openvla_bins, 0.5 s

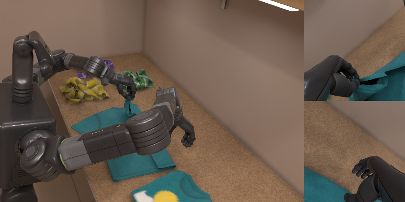R 96 156 1188, -26 85 45, 91 7 40, 52, tips 15 13 125, 21 80 125, 4 81 125, -13 81 122, -28 83 109. L -104 -14 1380, 18 79 58, -93 33 -16, 0, tips 16 -44 122, 21 -57 125, 4 -56 124, -12 -52 121, -28 -55 109. Base. Camera 844, 6 -85 -52

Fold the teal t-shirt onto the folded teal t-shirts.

128 128 128 128 128 128 138 128 128 128 128 128 128 128 128 128 128 128 128 128 128 128 166 103 130 124 124 134 0 128 128 128 128 128 128 128 128 128 128 128 128 128 128 128 128 128 128
